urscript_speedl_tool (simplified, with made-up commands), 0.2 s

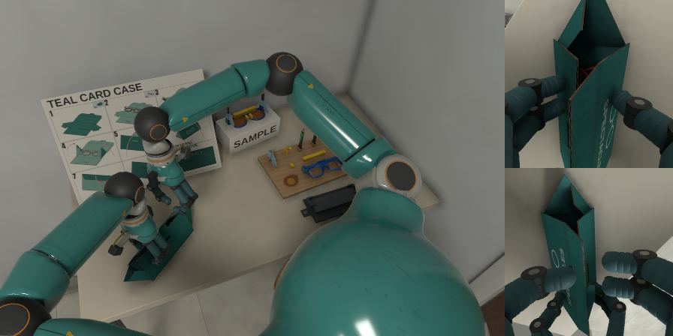R -166 730 499, 8 98 -17, 87 -15 -47, 20, tips 0 -19 129, 12 18 130, -12 18 130. L -226 794 415, 1 100 -1, -87 1 49, 40, tips 0 28 145, 12 -28 146, -12 -28 146. Base. Camera 852, 2 76 65, 100 -3 0

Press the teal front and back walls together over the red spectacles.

right: speedl(in_tool([0.000, 0.000, 0.000, 0.00, 0.00, 0.00]), a=5)
right: rq_move(215)
right: set_thumb([0.000, 0.000, 0.000])
right: set_index([0.000, 0.000, 0.000])
right: set_middle([0.000, 0.000, 0.000])
left: speedl(in_tool([0.000, 0.000, 0.000, 0.00, 0.00, 0.00]), a=5)
left: rq_move(179)
left: set_thumb([0.000, 0.007, 0.002])
left: set_index([0.000, -0.004, 0.005])
left: set_middle([0.000, 0.000, 0.000])
set_base([0.000, 0.000, 0.00])
